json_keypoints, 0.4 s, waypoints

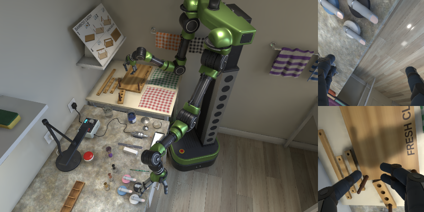R 528 -297 145, 18 -15 -97, -77 60 -23, 34, tips 0 -26 146, 12 25 147, -12 25 147. L 532 686 73, 33 34 -88, -94 6 -33, 126, tips 0 75 145, 12 -74 147, -12 -74 147. Base. Camera 603 1122 1219, -15 -67 -73, -98 22 0
{"right": {"points": [505.8, -278.6, 261.4, 548.3, -312.8, 151.1, 506.8, -280.5, 138.4], "thumb": [0.0, -26.1, 145.6], "index": [11.5, 25.1, 146.5], "middle": [-11.5, 25.0, 146.8]}, "left": {"points": [492.0, 644.6, 178.4, 463.3, 690.4, 48.7, 600.7, 681.3, 97.4], "thumb": [0.0, 75.2, 145.4], "index": [11.5, -74.1, 146.5], "middle": [-11.5, -74.1, 146.5]}, "base": [0.0, 0.0, 0.000]}

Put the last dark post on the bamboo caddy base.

{"right": {"points": [566.5, -160.9, 234.5, 621.0, -180.1, 125.7, 570.2, -162.3, 111.4], "thumb": [0.0, -26.2, 145.5], "index": [11.5, 24.7, 146.4], "middle": [-11.5, 25.0, 146.7]}, "left": {"points": [491.9, 644.7, 178.3, 463.2, 690.5, 48.6, 600.7, 681.4, 97.2]}, "base": [-0.1, -0.1, 0.000]}
